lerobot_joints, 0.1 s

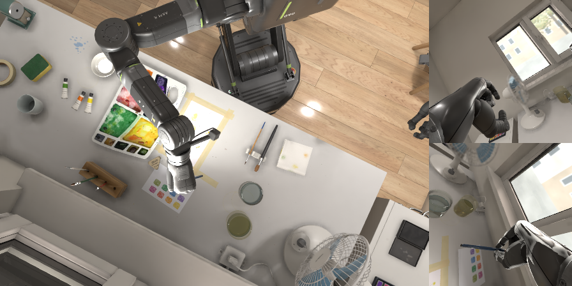R joints -15 93 30 107 66 -63 23, 473 -511 251, 9 -25 -96, 99 -6 11, 0, tips 15 37 124, 17 53 125, 6 45 63, -10 43 56, -22 42 51. L joints 102 67 -99 111 24 4 71, 549 152 322, 50 -60 -63, -47 42 -78, 15, tips 17 -26 106, 17 -68 108, 6 -44 75, -10 -40 66, -22 -39 59. Torso joints 241. Camera 463 -409 1149, -8 3 -100, 31 95 0
{"right_j1.pos": -14.9, "right_j2.pos": 93.0, "right_j3.pos": 29.6, "right_j4.pos": 107.4, "right_j5.pos": 66.0, "right_j6.pos": -63.3, "right_j7.pos": 23.4, "right_grip.pos": 0, "right_thumb_x.pos": 14.8, "right_thumb_y.pos": 37.0, "right_thumb_z.pos": 123.5, "right_index_x.pos": 16.6, "right_index_y.pos": 53.3, "right_index_z.pos": 125.0, "right_middle_x.pos": 6.5, "right_middle_y.pos": 45.0, "right_middle_z.pos": 62.8, "right_ring_x.pos": -10.1, "right_ring_y.pos": 43.1, "right_ring_z.pos": 55.8, "right_little_x.pos": -21.8, "right_little_y.pos": 41.7, "right_little_z.pos": 51.0, "left_j1.pos": 101.8, "left_j2.pos": 67.0, "left_j3.pos": -99.0, "left_j4.pos": 110.6, "left_j5.pos": 24.2, "left_j6.pos": 4.2, "left_j7.pos": 71.0, "left_grip.pos": 15, "left_thumb_x.pos": 16.9, "left_thumb_y.pos": -26.1, "left_thumb_z.pos": 106.4, "left_index_x.pos": 17.1, "left_index_y.pos": -67.8, "left_index_z.pos": 107.7, "left_middle_x.pos": 6.5, "left_middle_y.pos": -43.5, "left_middle_z.pos": 74.5, "left_ring_x.pos": -9.9, "left_ring_y.pos": -40.4, "left_ring_z.pos": 66.0, "left_little_x.pos": -21.7, "left_little_y.pos": -39.4, "left_little_z.pos": 59.0, "t1.pos": 240.6}

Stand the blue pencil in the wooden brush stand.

{"right_j1.pos": -13.3, "right_j2.pos": 89.3, "right_j3.pos": 29.2, "right_j4.pos": 108.6, "right_j5.pos": 57.1, "right_j6.pos": -68.3, "right_j7.pos": 18.8, "right_grip.pos": 0, "right_thumb_x.pos": 16.8, "right_thumb_y.pos": 52.2, "right_thumb_z.pos": 117.4, "right_index_x.pos": 19.2, "right_index_y.pos": 38.2, "right_index_z.pos": 118.5, "right_middle_x.pos": 6.4, "right_middle_y.pos": 45.1, "right_middle_z.pos": 63.1, "right_ring_x.pos": -10.2, "right_ring_y.pos": 43.4, "right_ring_z.pos": 55.6, "right_little_x.pos": -21.1, "right_little_y.pos": 40.9, "right_little_z.pos": 51.8, "left_j1.pos": 103.2, "left_j2.pos": 67.3, "left_j3.pos": -100.6, "left_j4.pos": 110.2, "left_j5.pos": 24.1, "left_j6.pos": 5.3, "left_j7.pos": 71.5, "left_grip.pos": 15, "left_thumb_x.pos": 17.1, "left_thumb_y.pos": -26.8, "left_thumb_z.pos": 106.4, "left_index_x.pos": 16.9, "left_index_y.pos": -67.8, "left_index_z.pos": 107.6, "left_middle_x.pos": 6.5, "left_middle_y.pos": -43.6, "left_middle_z.pos": 73.8, "left_ring_x.pos": -9.9, "left_ring_y.pos": -40.4, "left_ring_z.pos": 65.4, "left_little_x.pos": -21.5, "left_little_y.pos": -39.4, "left_little_z.pos": 59.1, "t1.pos": 240.6}
